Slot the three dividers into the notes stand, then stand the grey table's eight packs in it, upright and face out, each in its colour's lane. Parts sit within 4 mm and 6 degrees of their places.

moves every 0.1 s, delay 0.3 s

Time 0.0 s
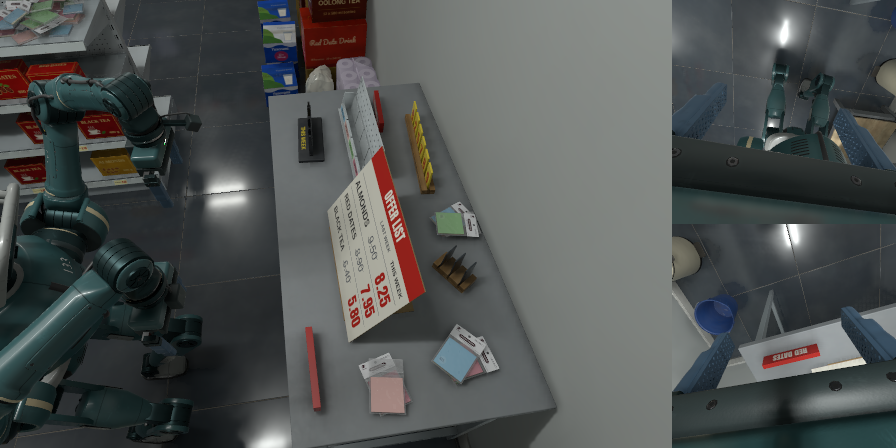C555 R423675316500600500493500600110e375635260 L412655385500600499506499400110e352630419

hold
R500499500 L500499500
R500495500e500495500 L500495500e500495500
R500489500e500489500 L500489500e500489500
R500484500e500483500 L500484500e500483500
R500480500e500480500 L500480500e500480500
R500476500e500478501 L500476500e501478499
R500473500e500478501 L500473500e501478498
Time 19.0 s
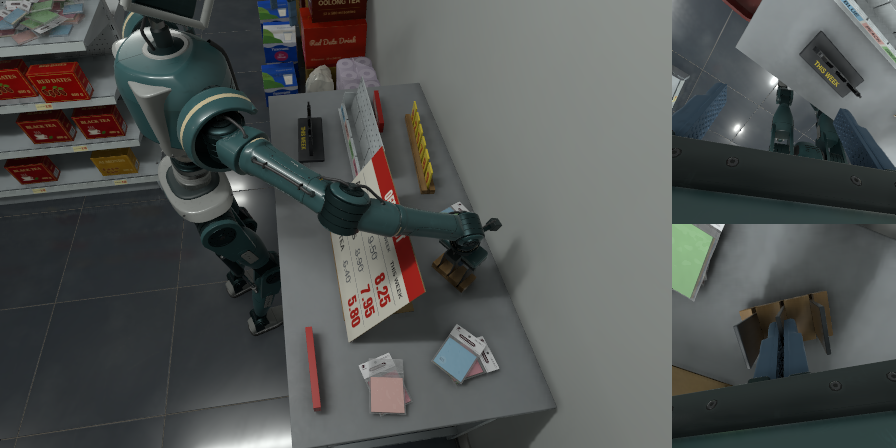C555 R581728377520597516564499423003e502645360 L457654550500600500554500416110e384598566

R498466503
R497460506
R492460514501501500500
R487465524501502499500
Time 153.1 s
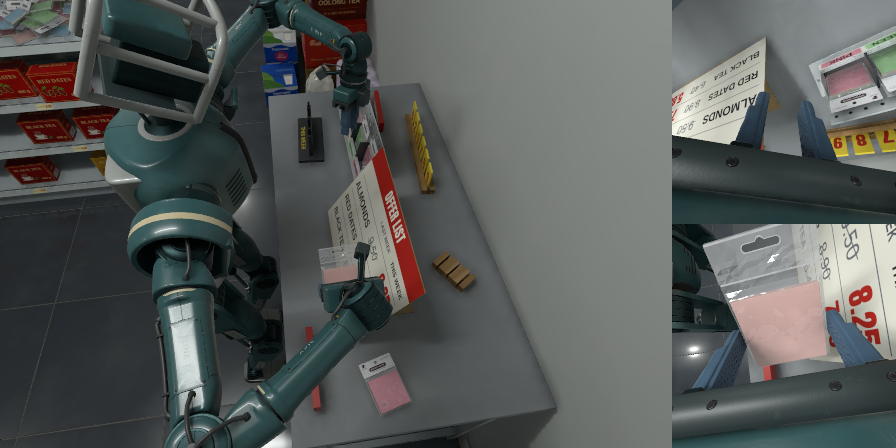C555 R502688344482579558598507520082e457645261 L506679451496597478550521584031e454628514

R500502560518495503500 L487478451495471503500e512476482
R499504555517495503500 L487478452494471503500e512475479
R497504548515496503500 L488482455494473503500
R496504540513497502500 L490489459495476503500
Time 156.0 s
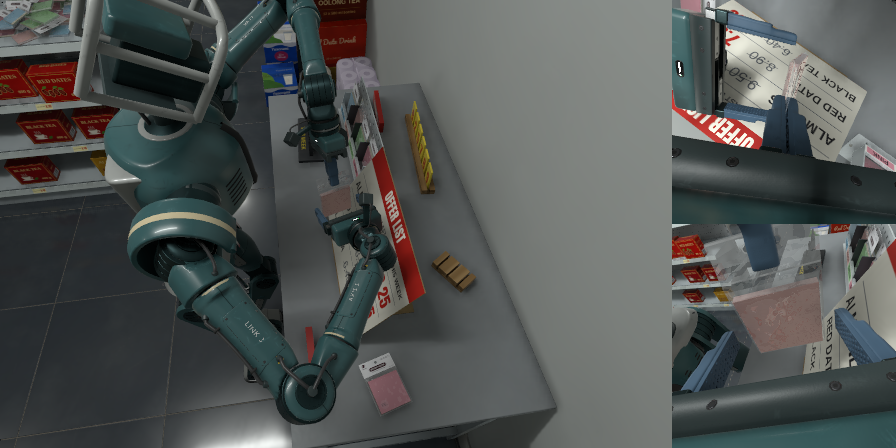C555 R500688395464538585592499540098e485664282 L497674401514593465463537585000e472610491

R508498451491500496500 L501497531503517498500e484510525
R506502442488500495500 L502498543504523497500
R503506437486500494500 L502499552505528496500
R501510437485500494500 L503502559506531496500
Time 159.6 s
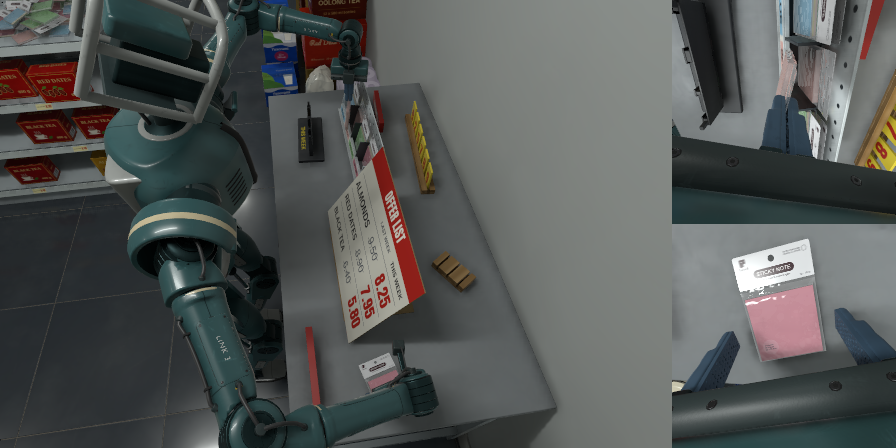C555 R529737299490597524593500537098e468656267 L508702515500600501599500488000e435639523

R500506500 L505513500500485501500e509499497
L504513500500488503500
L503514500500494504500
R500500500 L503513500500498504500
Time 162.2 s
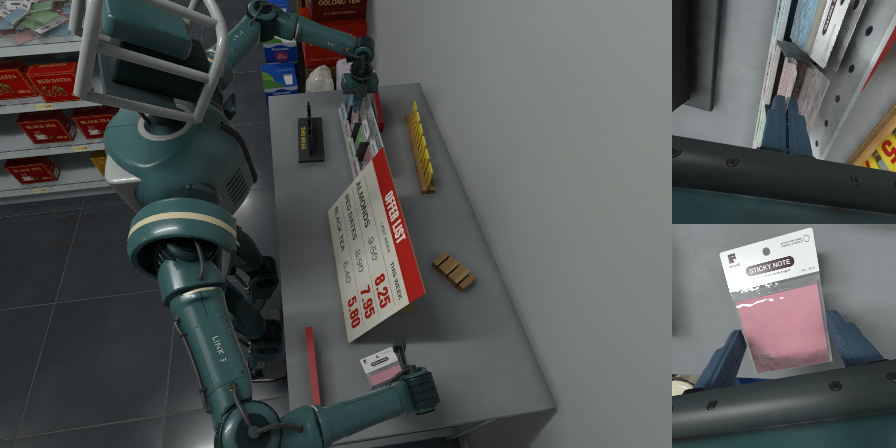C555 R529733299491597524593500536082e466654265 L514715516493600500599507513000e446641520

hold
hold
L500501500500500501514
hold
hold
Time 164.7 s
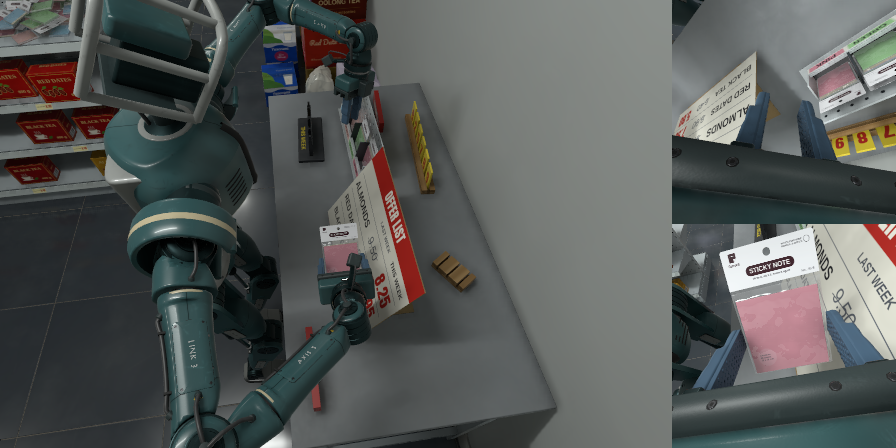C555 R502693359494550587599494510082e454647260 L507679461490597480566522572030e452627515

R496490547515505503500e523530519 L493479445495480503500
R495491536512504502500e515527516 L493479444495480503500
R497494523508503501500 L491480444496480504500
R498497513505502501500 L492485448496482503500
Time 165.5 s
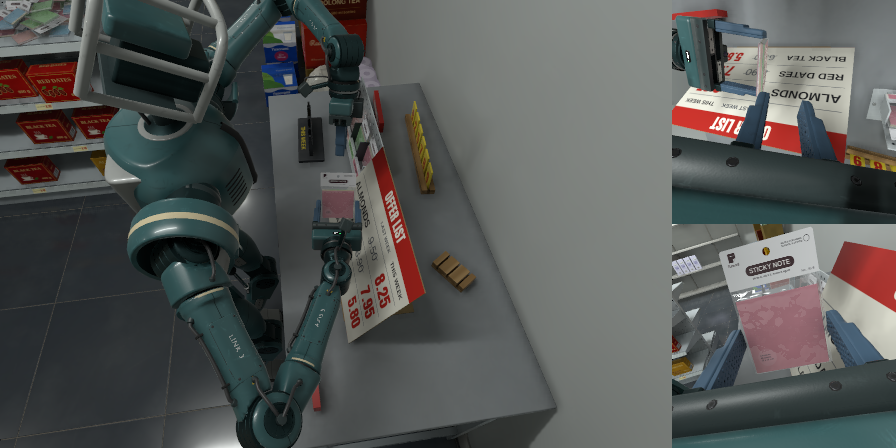C555 R500687396503512599600500497082e472667272 L500661412497593464511536593030e466612499

L499520490
L500518493500500500500
L500516494
L500512495
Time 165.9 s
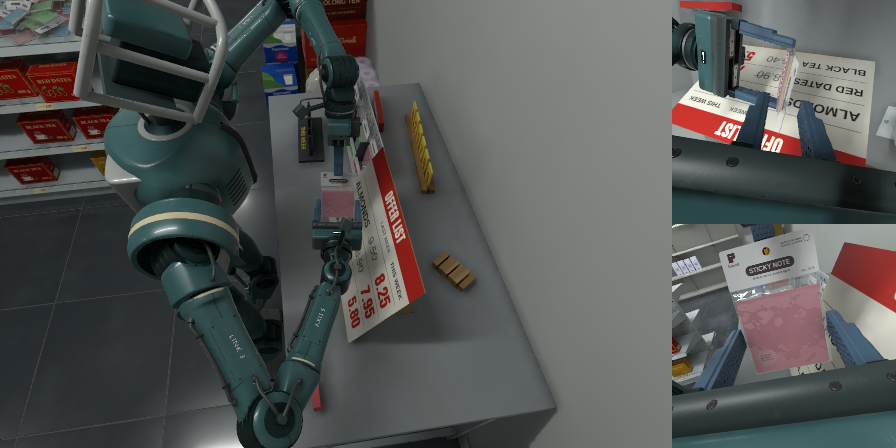C555 R500687396503512599600500497082e472667272 L499668403499593463503537593030e471610493

L500508497
L500504499500500500470
hold
hold
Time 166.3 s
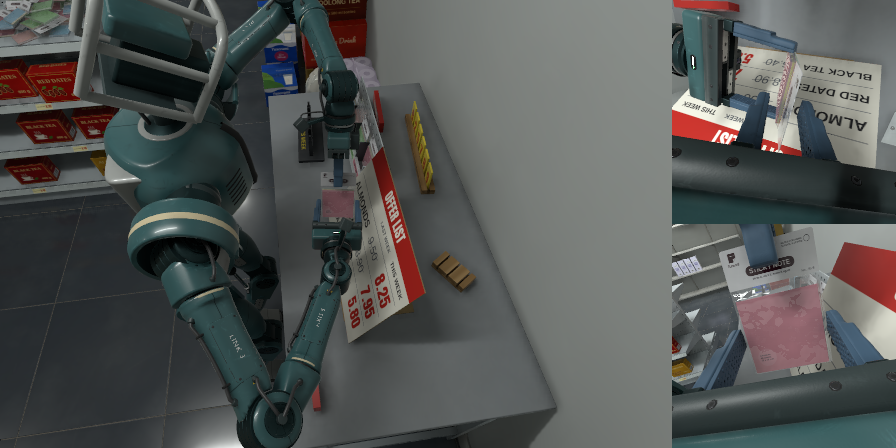C555 R500687396503512599600500497082e472667272 L499673401499593463503537593030e474612491

L500500500
hold
hold
hold
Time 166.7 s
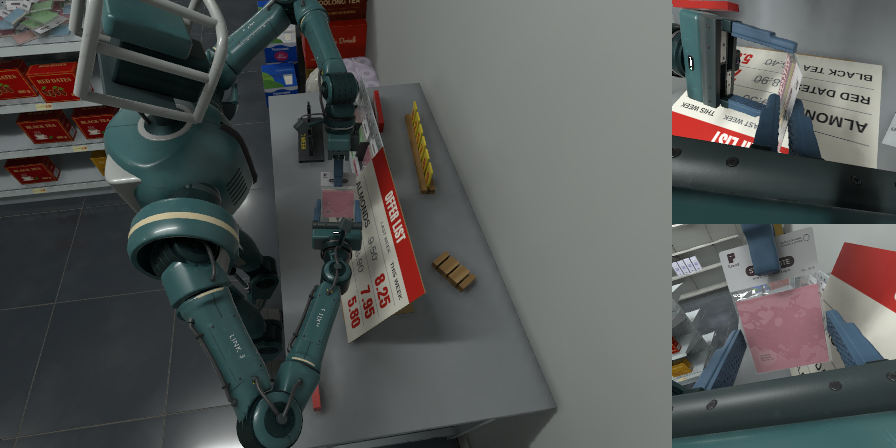C555 R500687396503512599600500497082e472667272 L499674401499593463503537593010e474613490

hold
R500500500500500500516
hold
hold
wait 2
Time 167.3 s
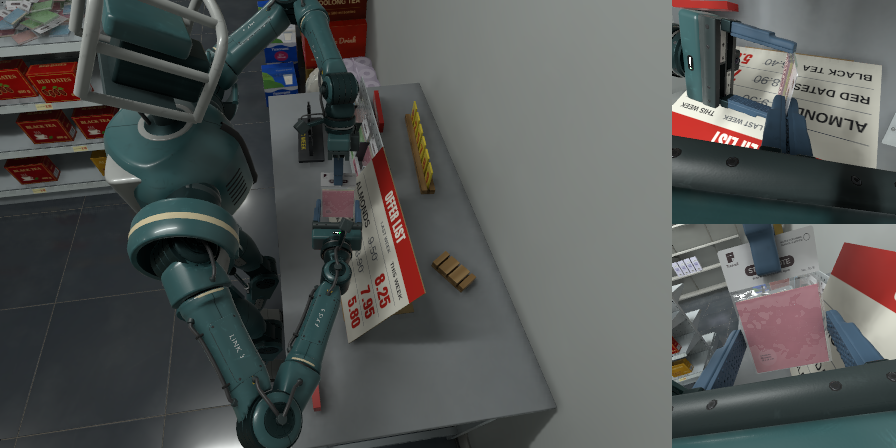C555 R500687396503512599600500497082e472667272 L499674401499593463503537593001e474613490

hold
R500499498
R499497494
R499494485 L500501502500501500500
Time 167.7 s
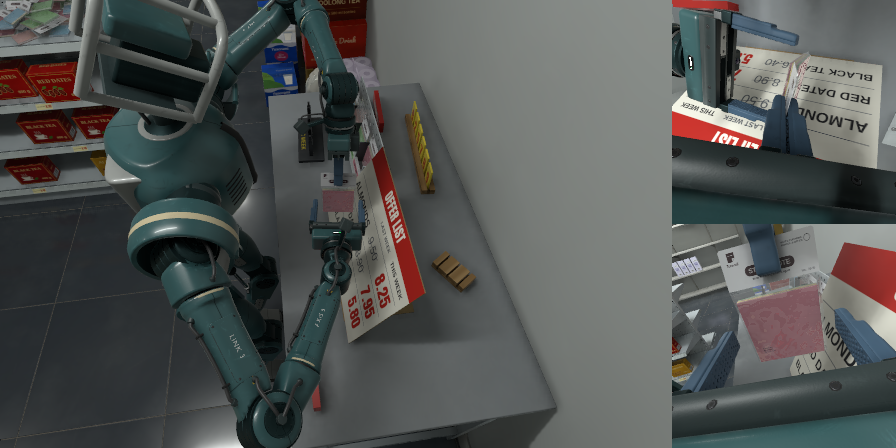C555 R500687396503512599600500497098e472667272 L499674401499593463503537593001e474613490

R499490475 L500502506500503499500
R499488469 L499505515502509498500
R499487468 L497509528503517496500
R499489473 L494513540504524495500
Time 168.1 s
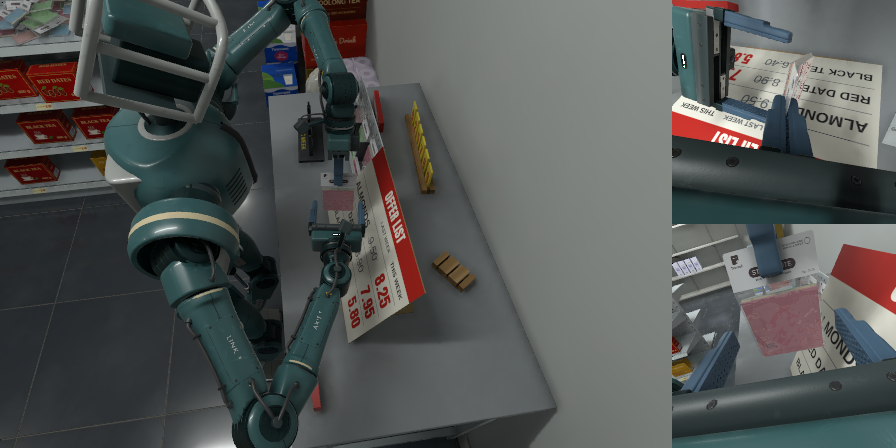C555 R500686393503512599600500497098e469666270 L499674401499593463504537593001e474613490

R499492481 L492515549504528495500
R499495490 L490516553505529494500e476514529
L488516554505529494500e472512528
L488516553506530494500
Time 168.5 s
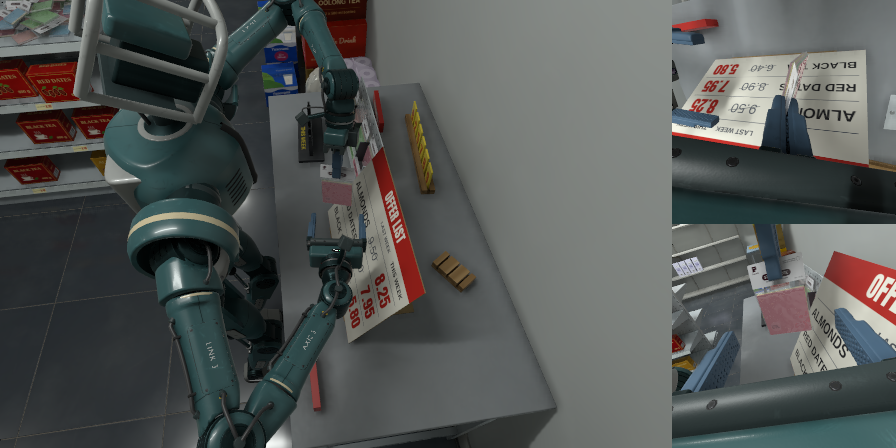C555 R500681381504512599600500496098e459657263 L498677409496594466521534592001e471617498

L489516553506530494500
L493517552505530494500
L497517550505530494500
L505517546506531494500
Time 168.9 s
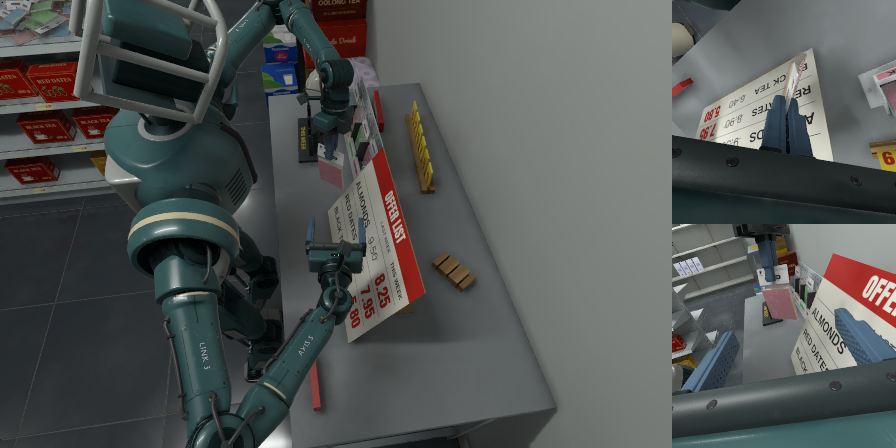C555 R499679377503512599600500497098e457655262 L493685434492597476564523574001e459624510

L512517541506531494500e488508507
L521516534506530494500e497503502
L528515527505529494500
L531513518505525495500
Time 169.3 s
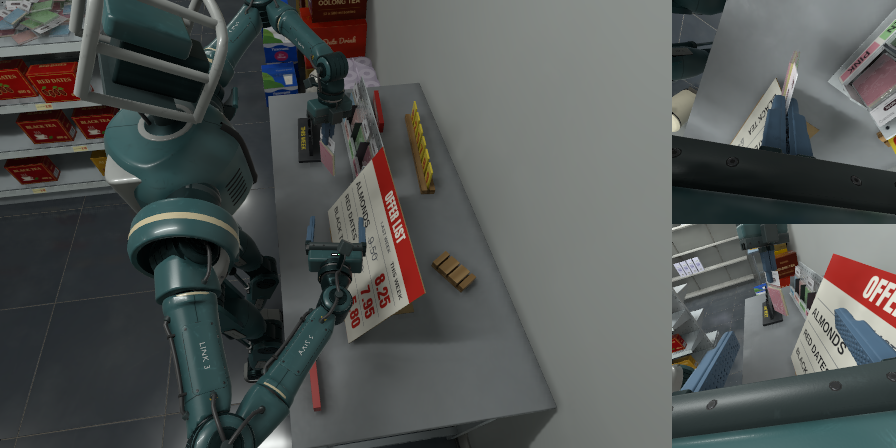C555 R499679377503512599600500497098e457655262 L491691452492599486588514546001e448630518

L529510511504519496500
L522507505502513497500
L515504502501509498500
L508502501
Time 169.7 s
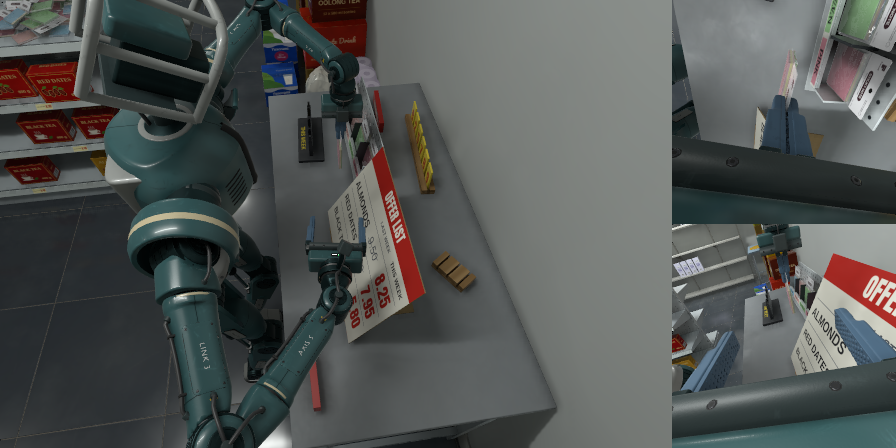C555 R499679377503512599600500497098e457655262 L502698466497600497600503502001e449632518

L504500500501502499500
L501500500
hold
L499500500
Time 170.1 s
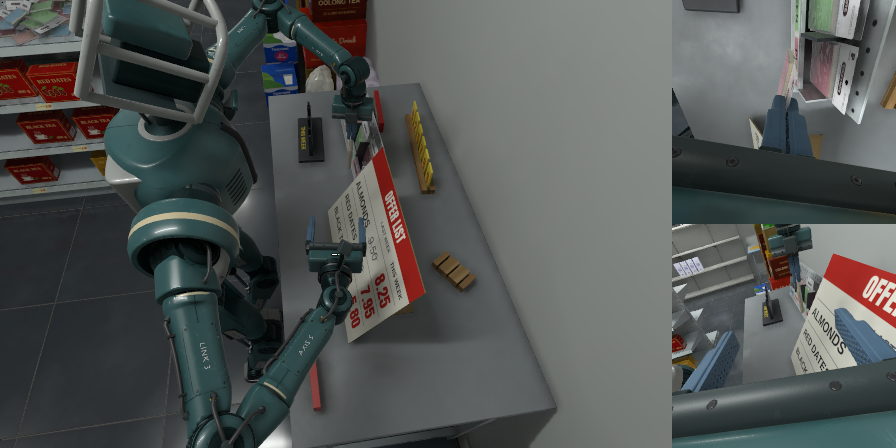C555 R499679377503512599600500497098e457655262 L509700468499600499599501488001e453633516

L501500500
L504501501
L508504502499499500500
L512506504
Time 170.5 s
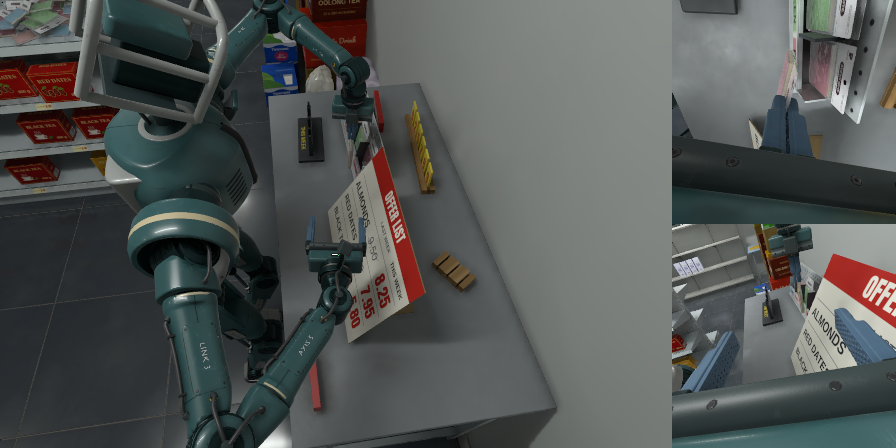C555 R499679377503512599600500497098e457655262 L509700468500600500599500487001e454633515

L514507505500499500500
L516508505500499500500
L515510504500496500500
L512511504500492500500
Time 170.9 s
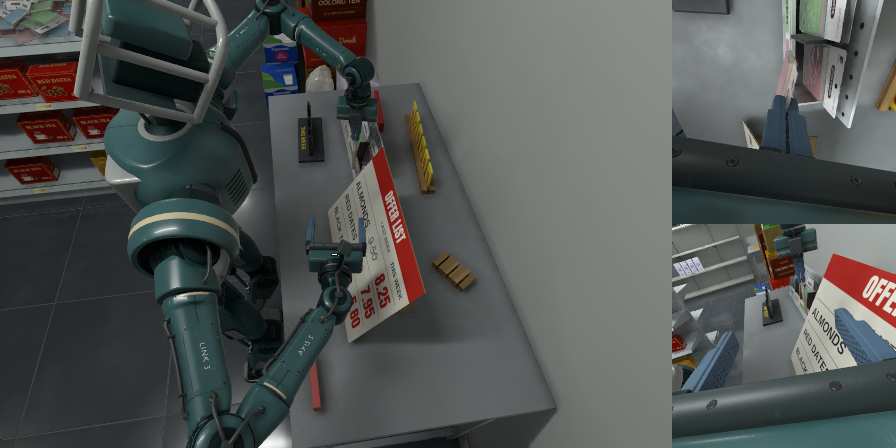C555 R499679377503512599600500497098e457655262 L513702469500600499599500488001e455633515

L509512502500488500500
L506514501500484501500e508502495
L505514500500485502500
L504514500500490503500
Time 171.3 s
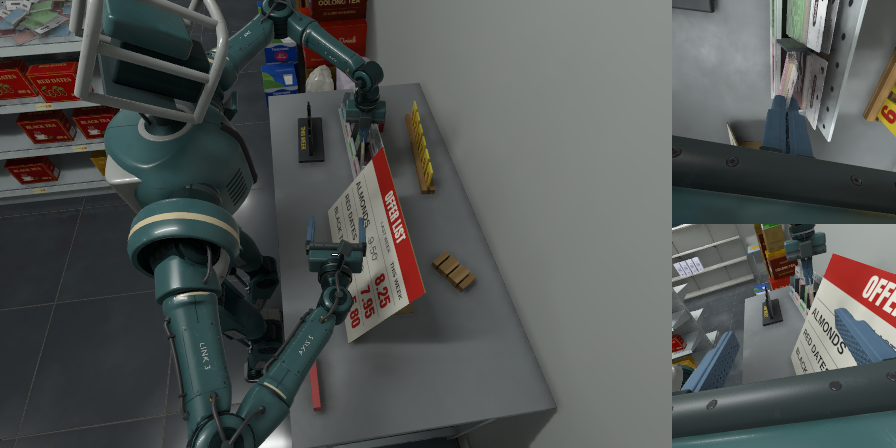C555 R499679377503512599600500497098e457655262 L518706471499600499600501494001e459635513

L503514500500496504500
L502511500500499503500
L501508500500500502500
L500505500
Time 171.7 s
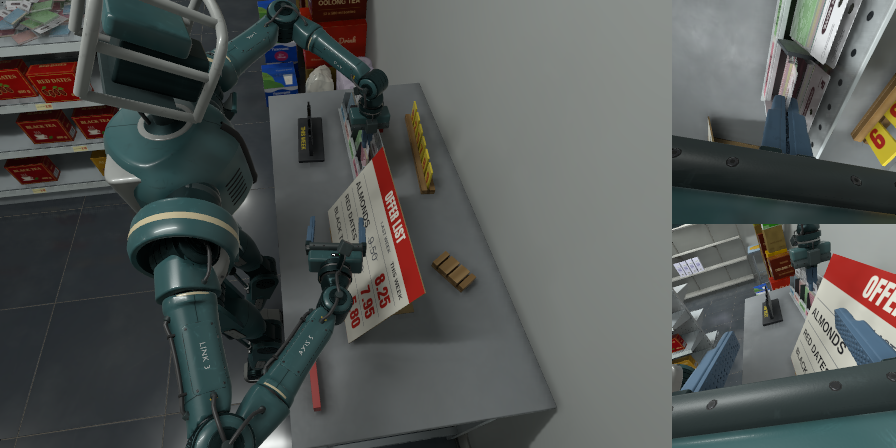C555 R499679377503512599600500497098e457655262 L521712471497600499599504513001e462636511

L500502500
L500501500
hold
hold
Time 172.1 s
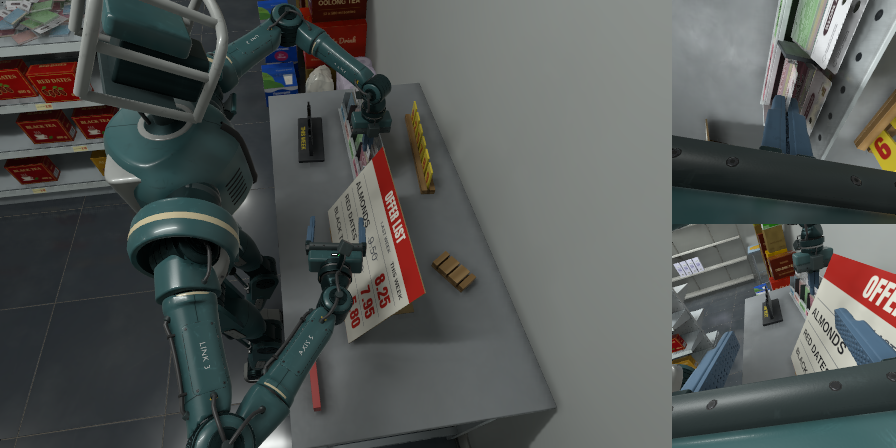C555 R499679377503512599600500497098e457655262 L521715471493600499599507514001e464638509

L500500500500500500513
hold
hold
hold
L500499500
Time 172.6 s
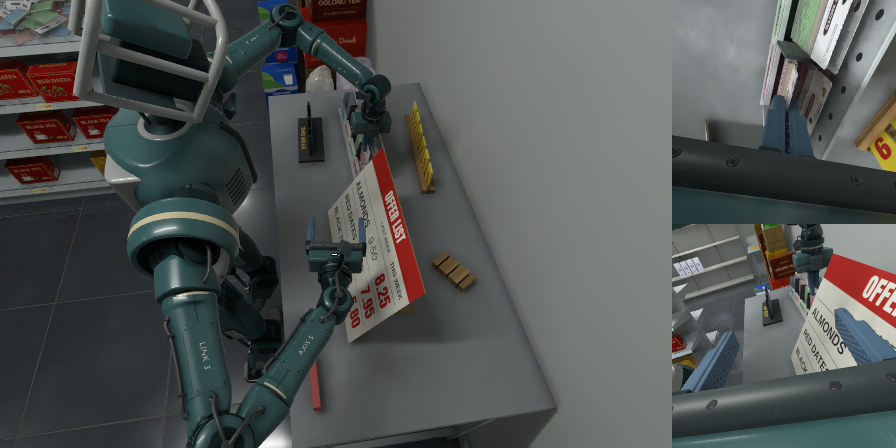C555 R499679377503512599600500497098e457655262 L521716471493600499599507514006e464638509

L500497500
L500493500
L499486500
L497479500500500500540
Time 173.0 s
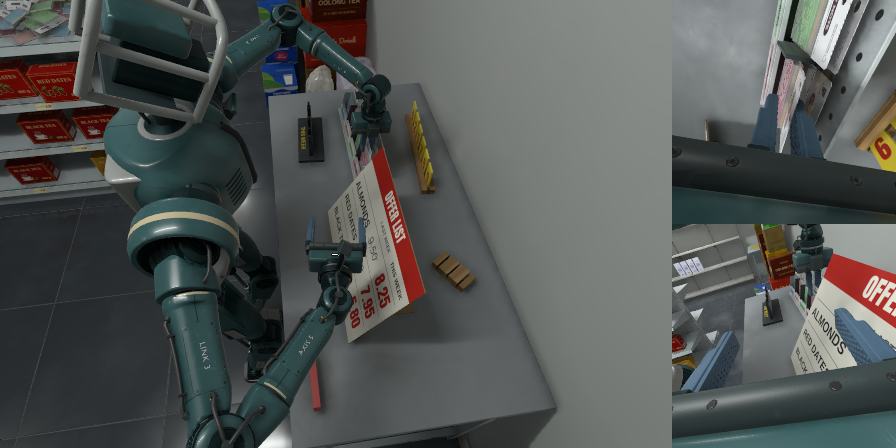C555 R499679377503512599600500497098e457655262 L521715471493600499599507514014e464638509

L490472499500500500540
L482468498500500501540
L474467497500500500540
L470469496500500500540
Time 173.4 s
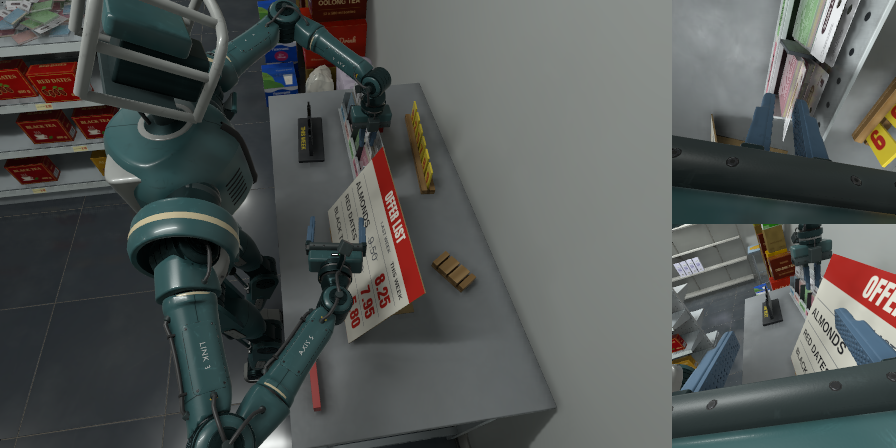C555 R499679377503512599600500497098e457655262 L520709471493600499599507514024e463636510

L471473496500500501533e479487510
L475477497
L482484498
L488490498
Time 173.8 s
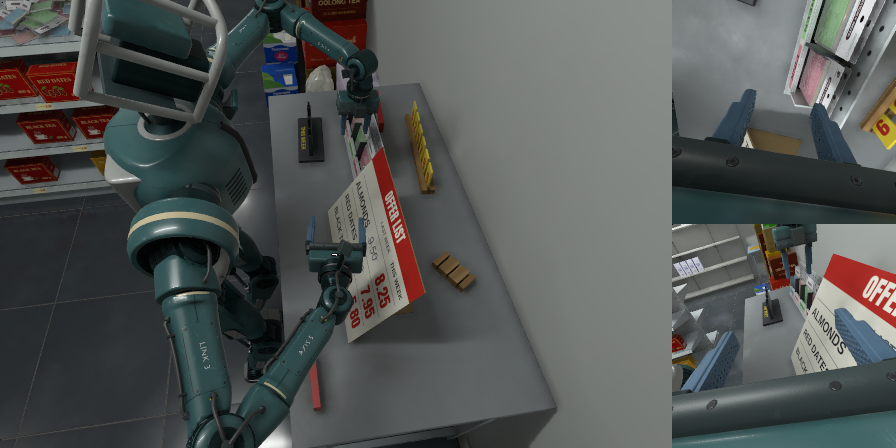C555 R499679377503512599600500497098e457655262 L509695469494600499599506514060e455632514

L494496499
hold
hold
hold
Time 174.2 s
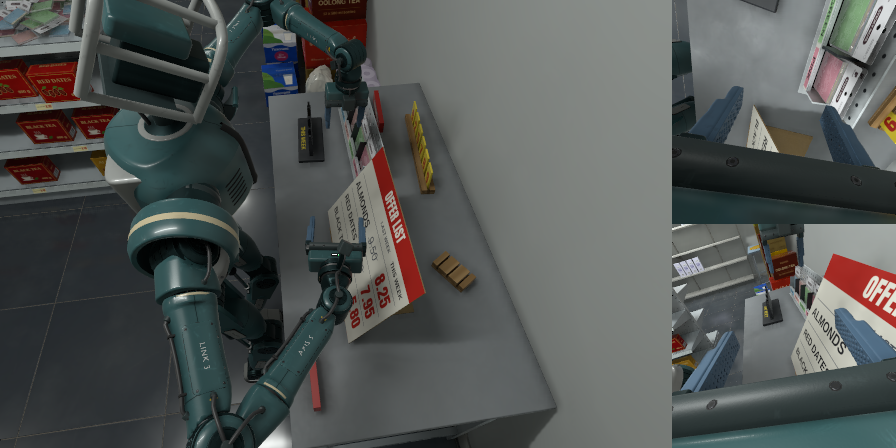C555 R499679377503512599600500497098e457655262 L502689468493600499599507514080e450629517

L500500500
hold
hold
hold
